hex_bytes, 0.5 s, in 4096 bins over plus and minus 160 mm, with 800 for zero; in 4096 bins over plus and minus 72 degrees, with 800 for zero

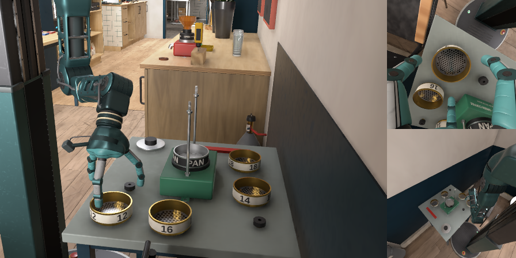R -189 474 818, 1 100 1, 17 -1 99, 130, tips 0 -73 153, 64 37 153, -63 37 153. Base. Camera 561, 1 36 93, 100 -4 0

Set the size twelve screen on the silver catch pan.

8107FB8AC80180480D1D480080D800800800800800800800800800800
